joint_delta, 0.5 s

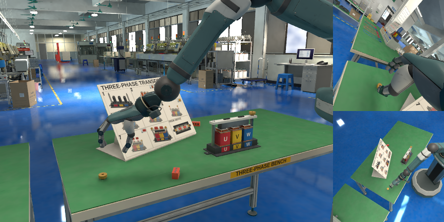R joints 1 54 90 -15 3, 757 -1 132, 25 2 -97, 97 -7 25, 52, tips 15 13 124, 24 80 125, 6 80 126. Torso joints 716. Base. Camera 557 756 416, 5 -97 -23, -100 -5 -1

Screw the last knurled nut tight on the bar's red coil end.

R528686170775474501t500500501i500500500m500500500 B500500500
